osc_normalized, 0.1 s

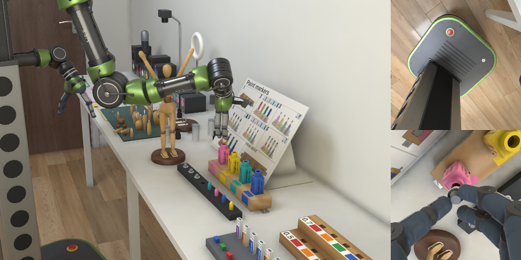R 476 -476 147, 2 1 -100, -78 -63 -2, 5, tips 0 -13 145, 12 11 147, -12 8 146. L 235 160 102, 0 0 -100, 57 -82 0, 126, tips 0 75 145, 12 -74 147, -12 -74 147. Base. Camera -507 -1597 697, 57 74 -34, 79 -61 1

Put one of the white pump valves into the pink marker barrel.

[-0.001, -0.001, -0.022, 0.000, 0.000, 0.000, 0.97, 0.000, 0.000, 0.000, 0.000, 0.000, 0.000, 0.000, 0.000, 0.000, 0.000, 0.000, 0.000, 0.000, 0.000, 0.000, -1.00, 0.000, 0.000, 0.000, 0.000, 0.000, 0.000, 0.000, 0.000, 0.000, 0.000, 0.000, 0.000]
